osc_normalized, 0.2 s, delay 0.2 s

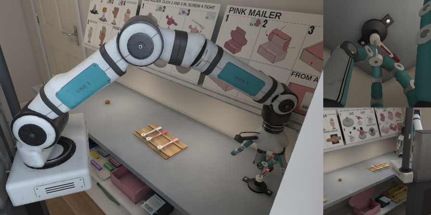R 711 -161 107, 8 3 -100, 92 37 9, 17, tips 0 -16 146, 95 -31 143, 8 13 146, -12 14 146, -89 -29 145. Base. Camera 203 -615 654, 27 82 -50, 95 -31 1

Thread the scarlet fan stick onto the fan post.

[-0.009, 0.007, -0.026, -0.051, -0.020, 0.000, 0.97, 0.000, 0.000, 0.000, 0.000, 0.000, 0.000, 0.000, 0.000, 0.000, 0.008, -0.005, -0.006, 0.000, 0.000, 0.000, 0.000, 0.000, 0.000]
